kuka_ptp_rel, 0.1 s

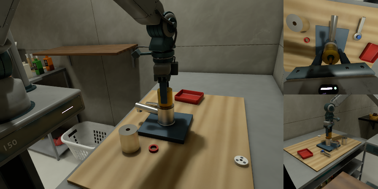R joints 4 48 51 104 -47 52 -124, 487 275 134, 0 0 -100, -23 97 0, 50. Torso joints 585. Base. Camera 681 -249 392, -43 81 -40, 90 43 -10

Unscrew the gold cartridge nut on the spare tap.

PTP_REL {A1 -0.18, A2 0.04, A3 -0.04, A4 -0.16, A5 0.03, A6 0.06, A7 -0.22}
GRIP(40.0)
